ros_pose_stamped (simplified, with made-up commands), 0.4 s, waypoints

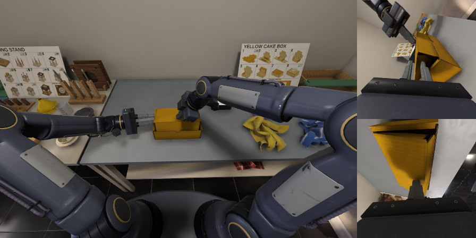R 439 -1 142, 22 43 -87, -96 -4 -27, 0. L 446 124 118, 26 -96 -11, -36 1 -93, 22. Base. Head 0 50. Camera 49 1 592, 64 0 -77, 0 -100 0
right_pose: {position: {x: 0.4388, y: -0.0011, z: 0.1421}, orientation: {x: -0.718, y: 0.649, z: 0.064, w: 0.243}}
right_gripper: {position: 0.0000}
left_pose: {position: {x: 0.4455, y: 0.1240, z: 0.1176}, orientation: {x: 0.224, y: -0.709, z: 0.667, w: 0.030}}
left_gripper: {position: 0.0217}
base: {forward: 0.0000, left: 0.0000, turn_left: 0.000}
head: {pan: 0.001, tilt: 0.874}

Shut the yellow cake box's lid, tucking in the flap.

right_pose: {position: {x: 0.4308, y: -0.0016, z: 0.1163}, orientation: {x: -0.718, y: 0.650, z: 0.064, w: 0.242}}
right_gripper: {position: 0.0003}
left_pose: {position: {x: 0.4391, y: 0.1481, z: 0.1206}, orientation: {x: 0.224, y: -0.709, z: 0.668, w: 0.031}}
base: {forward: 0.0001, left: 0.0001, turn_left: 0.000}
